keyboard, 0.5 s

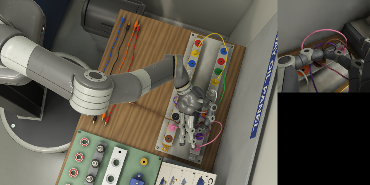R 255 1332 177, 48 55 -68, -75 -14 -65, 0, tips 0 -13 158, 30 94 177, 0 8 162, -30 102 174. Base. Camera 1408, 0 97 23, 100 0 0

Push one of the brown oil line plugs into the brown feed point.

-
